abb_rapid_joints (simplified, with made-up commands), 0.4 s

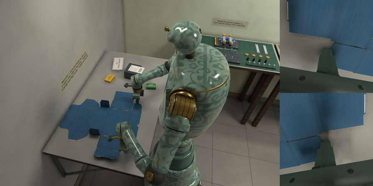R joints 19 31 -47 112 75 -123 91, 320 -181 12, 0 0 -100, 5 -100 0, 0. L joints 13 41 -43 117 73 -114 89, 298 216 12, -1 1 -100, 5 -100 -2, 0. Torso joints 408. Base. Camera 86 824 1145, 15 -69 -71, -98 -22 1
T_ROB_R: MoveAbsJ [18.9,31.1,-47.0,112.2,74.6,-122.6,90.8], v10, fine, tool0;
T_ROB_R: g_MoveTo 0.0;
T_ROB_L: MoveAbsJ [12.8,41.1,-42.8,116.8,73.4,-113.8,89.1], v10, fine, tool0;
T_ROB_L: g_MoveTo 0.0;
Set_torso [407.8];
Set_base [0.0,0.0,0.0];

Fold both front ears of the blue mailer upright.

T_ROB_R: MoveAbsJ [22.1,31.5,-48.0,116.5,82.1,-129.9,98.9], v80, fine, tool0;
T_ROB_L: MoveAbsJ [15.5,41.8,-43.0,121.2,79.7,-120.1,95.5], v80, fine, tool0;
Set_base [0.0,-0.1,0.0];
